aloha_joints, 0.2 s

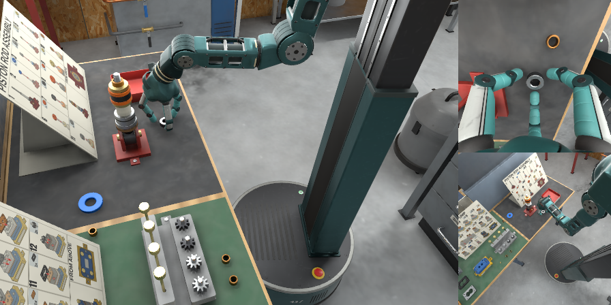R joints -3 2 91 -11 -54 -163, 462 6 868, 0 0 -100, -98 18 0, 48, tips 0 -32 153, 28 16 153, -28 16 152. Torso joints 825. Camera 340 833 1609, -6 -68 -73, -100 4 4
[-0.058, 0.043, 1.582, -0.189, -0.948, -2.843, 0.33, 0.000, -0.032, 0.153, 0.028, 0.016, 0.153, -0.028, 0.016, 0.152, 0.825]

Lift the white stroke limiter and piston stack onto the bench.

[-0.062, 0.042, 1.659, -0.186, -1.023, -2.850, 0.46, 0.000, -0.043, 0.153, 0.037, 0.021, 0.153, -0.037, 0.021, 0.152, 0.825]
